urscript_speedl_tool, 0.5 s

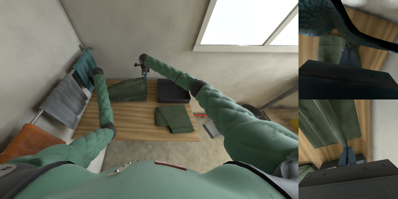R -43 659 797, -1 99 11, 1 -11 99, 4. L -474 726 707, -22 97 8, 2 -8 100, 5. Base. Head 0 52. Camera 1605, 0 79 61, 100 0 0

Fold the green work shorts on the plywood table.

speedl(in_tool([-0.001, 0.051, 0.110, 0.09, 0.00, 0.00]), a=5) # right
rq_move(254) # right
speedl(in_tool([-0.012, 0.031, 0.055, 0.08, 0.00, 0.00]), a=5) # left
rq_move(240) # left
set_base([0.000, 0.000, 0.000])
set_head([0.00, 0.00])
